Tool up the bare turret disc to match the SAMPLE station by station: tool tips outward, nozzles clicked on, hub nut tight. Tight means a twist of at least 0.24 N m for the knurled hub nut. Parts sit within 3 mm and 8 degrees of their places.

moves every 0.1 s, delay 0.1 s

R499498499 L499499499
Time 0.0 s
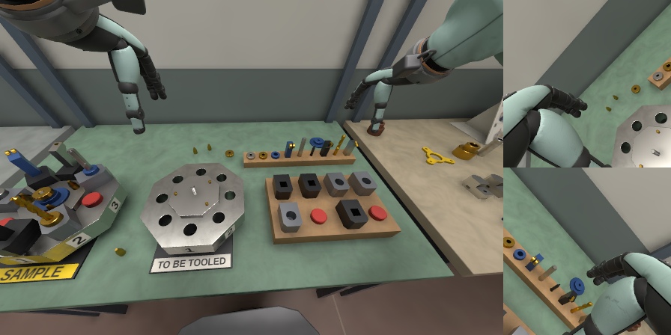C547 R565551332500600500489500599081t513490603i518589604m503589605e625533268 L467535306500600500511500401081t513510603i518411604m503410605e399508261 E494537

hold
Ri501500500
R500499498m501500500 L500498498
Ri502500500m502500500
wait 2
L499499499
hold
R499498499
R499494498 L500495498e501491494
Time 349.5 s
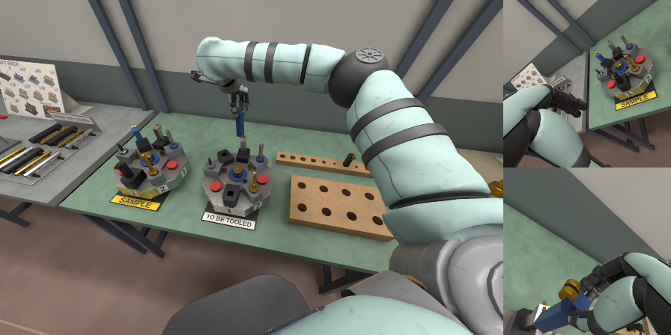C548 R490578374501600500564500577015t512525605i520553606m505553606e543532323 L406544257500600500533500406081t513510603i518411604m503410605e403517163 E481544

R466525494501524501500
R477532495501516501500
R489534497500508500500
R498528498500504501500
R502518499
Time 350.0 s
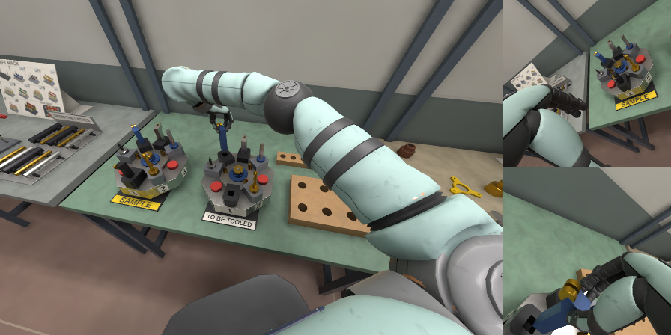C548 R479595373500600500583500556015t512525605i520553606m505553606e522544317 L406544257500600500533500406081t513510603i518411604m503410605e403517163 E481544

R503508499
hold
hold
hold
hold
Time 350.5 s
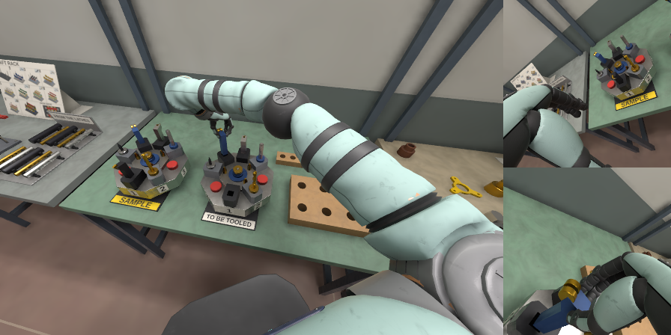C548 R479598373500600500583500556015t512525605i520553606m505553606e522545318 L406544257500600500533500406081t513510603i518411604m503410605e403517163 E481544

hold
R503497499
R504497498
R504497498
hold
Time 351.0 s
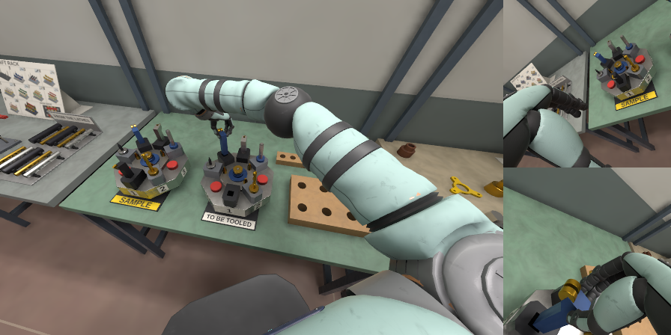C548 R480598372500600500583500556015t512525605i520553606m505553606e523545318 L406544257500600500533500406081t513510603i518411604m503410605e403517163 E481544

hold
hold
R501499500
R500499501
R500499500
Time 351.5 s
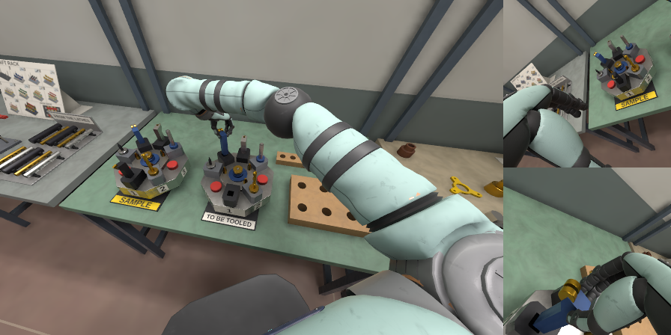C548 R479598373500600500583500556015t512525605i520553606m505553606e522545318 L406544257500600500533500406081t513510603i518411604m503410605e403517163 E481544

R500499500
R500499500
R501498499
hold
Rt503514496i498491497m500493497
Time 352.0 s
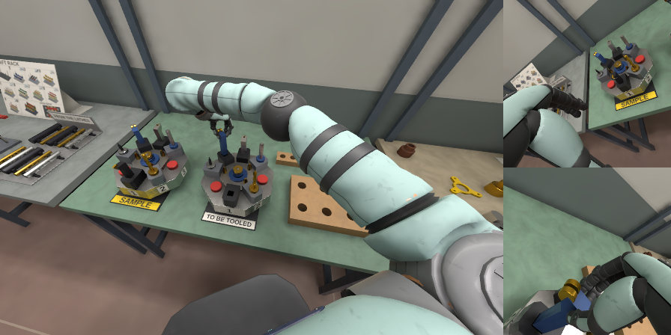C548 R479599373500600500583500556015t512525605i520553606m505553606e521546317 L406544257500600500533500406081t513510603i518411604m503410605e403517163 E481544

hold
R502498499
R502499499
R502502499
R502504499
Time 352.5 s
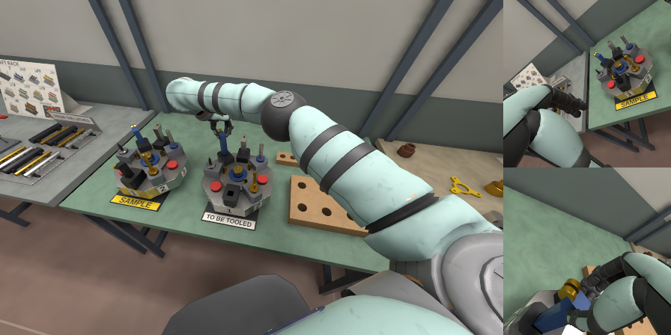C548 R479600373500600500583500556015t513525605i520553606m506553605e521547317 L406544257500600500533500406081t513510603i518411604m503410605e403517163 E481544

R502502498
hold
R502498499
hold
hold
R501501497502500500500
